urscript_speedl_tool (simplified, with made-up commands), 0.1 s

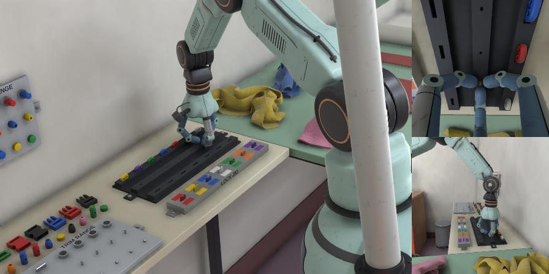R -69 839 1583, 0 100 0, -40 0 92, 12, tips 0 -14 132, 12 7 132, -12 7 132. Base. Camera 855, -3 46 89, 100 7 0

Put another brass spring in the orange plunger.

speedl(in_tool([0.000, 0.000, 0.000, 0.00, 0.00, 0.00]), a=5)
rq_move(243)
set_thumb([0.000, 0.058, 0.001])
set_index([-0.039, -0.029, -0.001])
set_middle([0.049, -0.020, -0.005])
set_base([0.000, 0.000, 0.00])
